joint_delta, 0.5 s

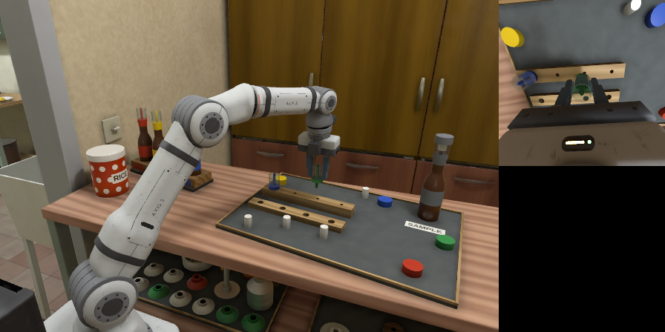R joints 30 33 64 2 79 -23, 618 -310 1247, 8 -1 -100, -12 -99 0, 35. Torso joints 590. Base. Camera -334 -500 1662, 85 37 -38, 39 -92 -1

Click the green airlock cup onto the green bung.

R411481428495595541466 B500500500
